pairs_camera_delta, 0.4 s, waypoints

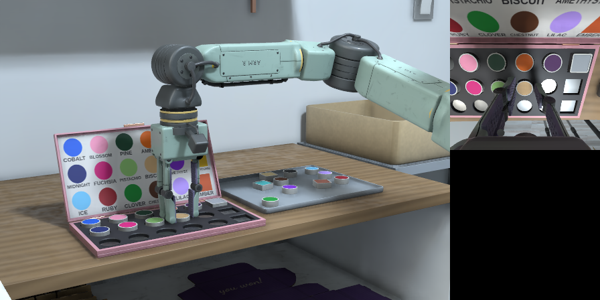R -77 100 1073, 1 98 20, 87 -10 48, 35. Base. Camera 345, -1 -98 -20

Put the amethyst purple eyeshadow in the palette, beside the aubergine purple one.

position x=+17 y=-30 z=+10 rotation rx=-0.2 ry=+0.0 rz=-0.2 | base forward=+0 left=+0 turn_left=+0.0
